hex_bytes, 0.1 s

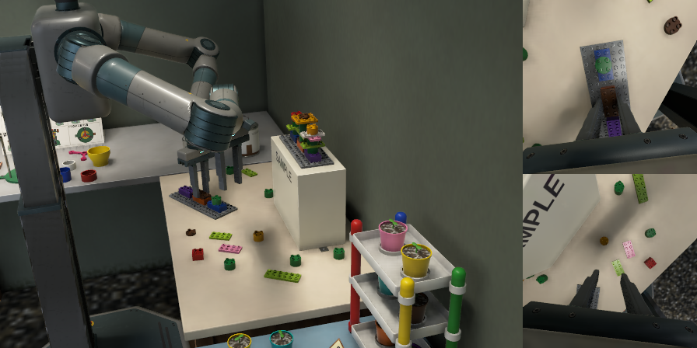R -125 733 1586, 0 100 0, -72 0 -69, 48. L -245 869 1814, 0 100 0, -73 0 -69, 31. Base. Camera 911, -2 41 91, 100 5 0

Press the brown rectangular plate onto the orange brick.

8008008008008008009FE8057FA828800800800FE7800800800
